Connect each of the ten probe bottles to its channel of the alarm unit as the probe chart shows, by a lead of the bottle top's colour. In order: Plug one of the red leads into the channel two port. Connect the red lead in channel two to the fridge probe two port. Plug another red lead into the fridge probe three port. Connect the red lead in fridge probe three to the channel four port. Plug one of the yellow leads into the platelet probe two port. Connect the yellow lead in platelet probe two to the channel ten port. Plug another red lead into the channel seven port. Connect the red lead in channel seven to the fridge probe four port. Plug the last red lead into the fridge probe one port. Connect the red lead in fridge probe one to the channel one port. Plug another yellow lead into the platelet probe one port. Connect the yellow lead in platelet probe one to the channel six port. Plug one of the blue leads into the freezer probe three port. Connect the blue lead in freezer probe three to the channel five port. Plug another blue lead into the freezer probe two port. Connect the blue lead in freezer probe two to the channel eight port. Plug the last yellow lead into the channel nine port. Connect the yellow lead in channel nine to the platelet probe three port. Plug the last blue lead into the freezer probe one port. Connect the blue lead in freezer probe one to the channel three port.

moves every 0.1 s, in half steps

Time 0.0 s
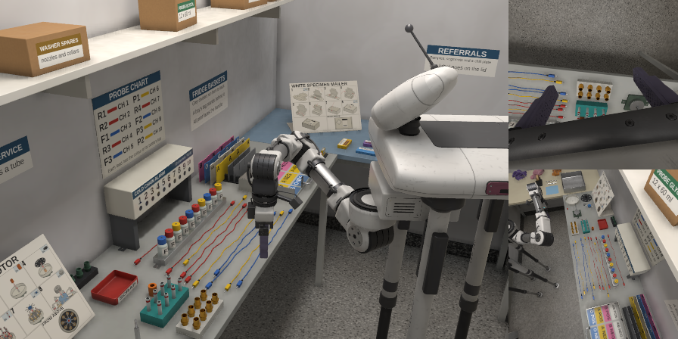C526 R509695540500600500496500400110e537658624

hold
R500506500
R500518500e500518500
R500534500e500534500
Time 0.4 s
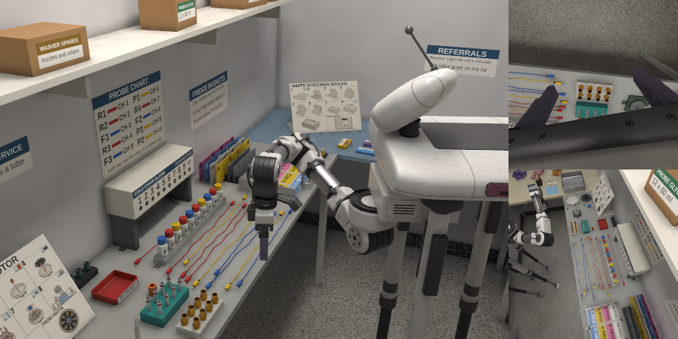C526 R509698540500600500496500400110e536660624

R500546500e500544500
R500550500e498546501
R500548500e498544501
R500540500e500540500
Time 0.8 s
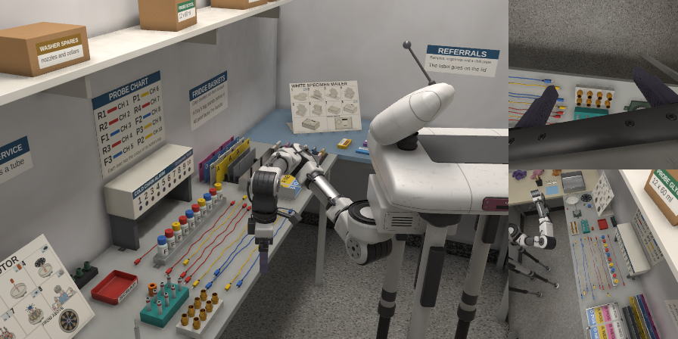C526 R509708540500600500496500400110e536669624

R500538500e500540500
R500538500e500540500
R500534500e502538499
R500524500e503530497
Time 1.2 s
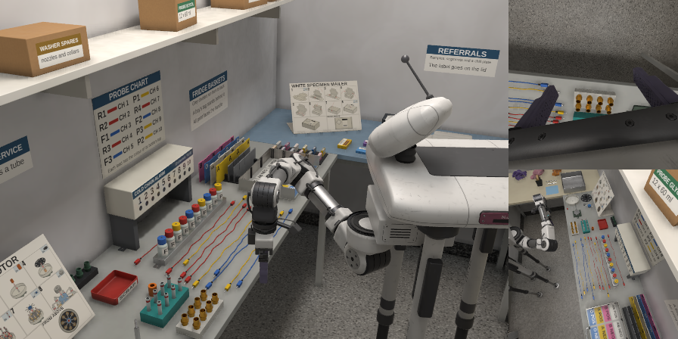C526 R509716540500600500496500400110e536678624

hold
hold
hold
hold
hold
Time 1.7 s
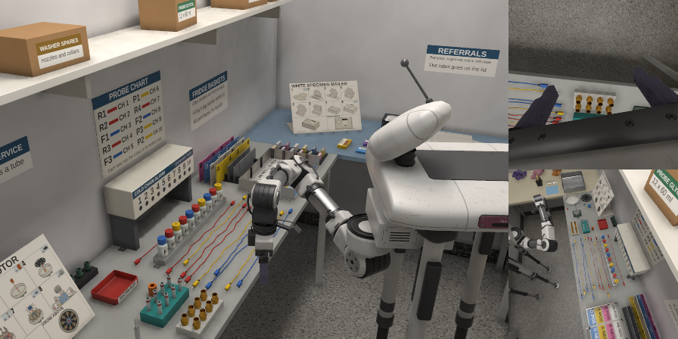C526 R509716540500600500496500400110e537680624

B500499499
B501495494
B501488486
B502480477
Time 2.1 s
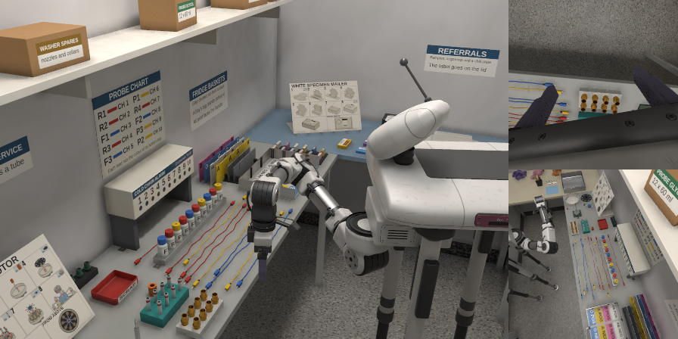C526 R508716547500600500493500400110e538680628

B503473469
B503468463
B503464458
B503461455
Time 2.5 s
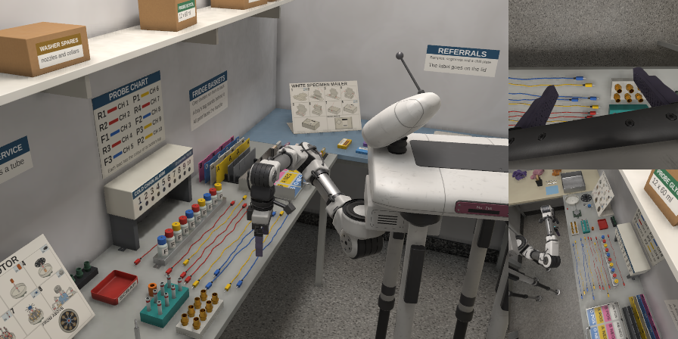C526 R508716573500600500483500401110e546680652

B504460454
B504461455
B503464458
B503467462
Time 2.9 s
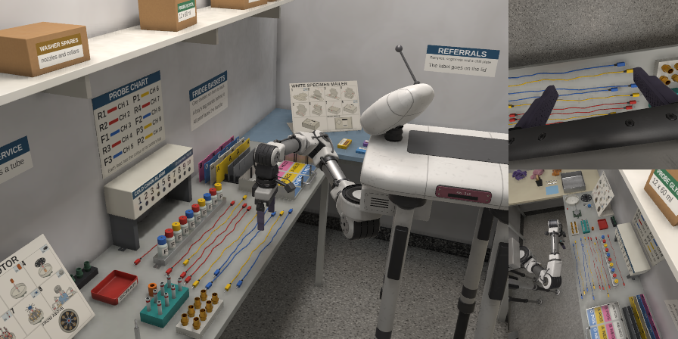C526 R512716612500600500469500405110e560680681

B503472468
B502479475
B501487484
B501494492
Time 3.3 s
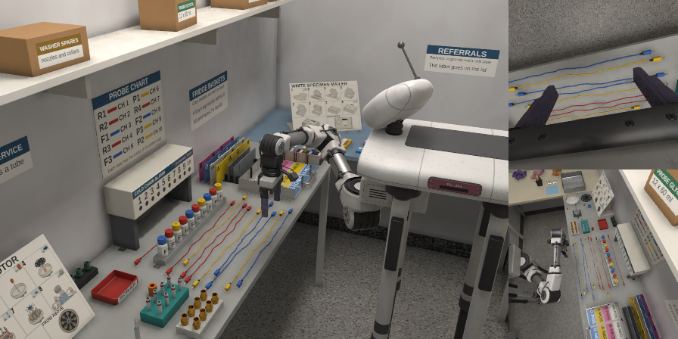C526 R516716628500600500463500407110e570680697

hold
hold
hold
hold
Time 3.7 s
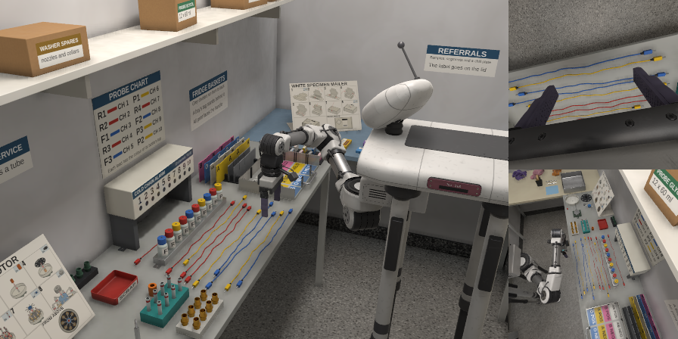C526 R516716628500600500462500407110e570680698

hold
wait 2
E505500
E526499
E558497
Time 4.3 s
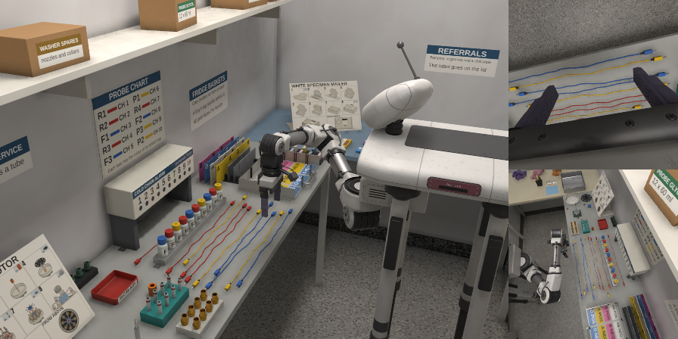C526 R516716629500600500462500407110e570680698

E592495
E614493
E618493
E604494
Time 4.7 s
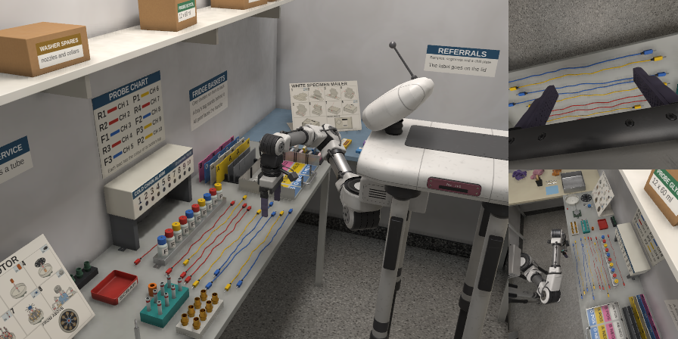C526 R516716629500600500462500407110e570680698

E572496
hold
hold
hold
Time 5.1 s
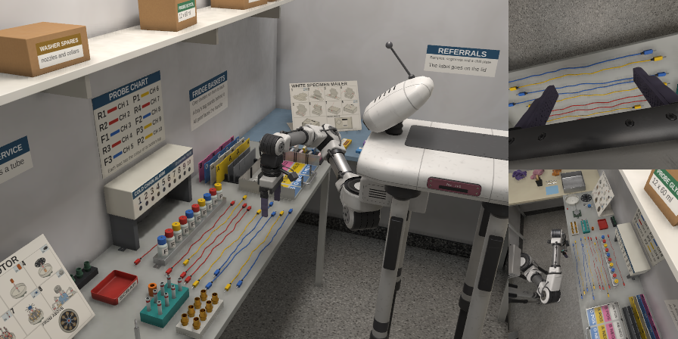C526 R516716629500600500462500407110e570680698

hold
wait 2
R499500503500498500460
R492500520503490497460
R484502539508478491460
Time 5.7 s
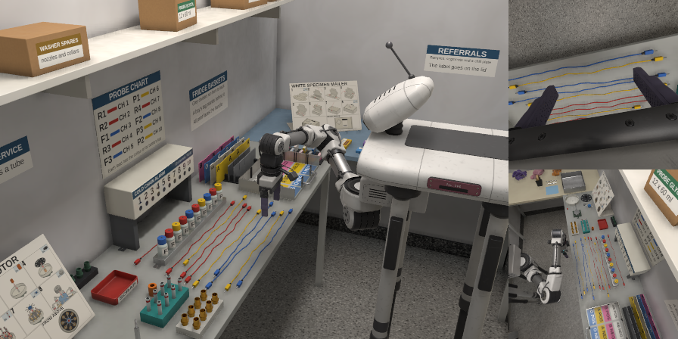C526 R515716630501600501465501406110e570680698

R475504563512464485500e485512501
R466506579515456482500e496490495
R463508589517450482460e505472490
R464512593519448481460e502474489
